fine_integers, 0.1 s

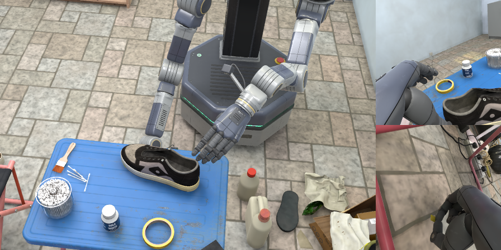R 554 -295 35, 16 -18 -97, 80 60 2, 0, tips 18 37 106, 19 50 107, 6 43 68, -10 41 60, -22 40 55. L 704 -146 613, 18 -54 -82, -88 28 -38, 96, tips 15 11 123, 21 -105 124, 4 -105 126, -12 -103 123, -28 -100 104. Camera 1400 -169 1518, -64 -2 -77, -7 100 3
55400,-29475,3548,13105,25989,-1321,0,1767,3735,10588,1933,5032,10742,637,4336,6766,-980,4147,6048,-2155,4023,5469,70368,-14625,61299,15708,-23953,8681,9600,1524,1135,12312,2081,-10544,12430,381,-10470,12581,-1209,-10253,12271,-2838,-10009,10441

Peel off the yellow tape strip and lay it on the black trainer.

55390,-29488,3530,13104,25991,-1321,23,1779,3871,10516,1931,4907,10694,632,4341,6784,-985,4143,6048,-2117,4028,5481,70368,-14629,61295,15709,-23952,8682,9600,1510,1206,12286,2078,-10507,12498,381,-10606,12566,-1223,-10736,12159,-2738,-10409,10241
